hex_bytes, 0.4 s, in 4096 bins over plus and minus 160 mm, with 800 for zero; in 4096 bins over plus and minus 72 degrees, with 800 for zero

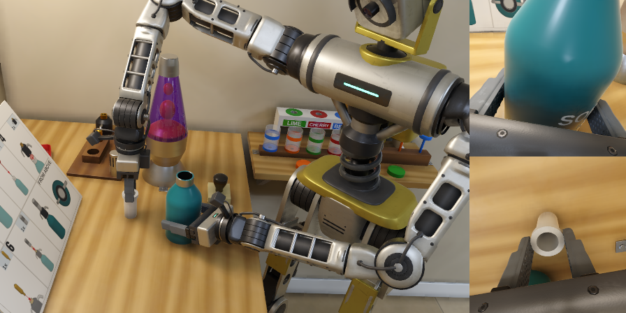R -181 654 872, 0 100 0, -9 0 100, 37. L -59 676 826, -84 23 49, 51 0 86, 82. Base. Camera 728, 6 52 85, 99 -11 0

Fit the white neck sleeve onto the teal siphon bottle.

8007FF486800800800BDA8008008008008008005D1800800800
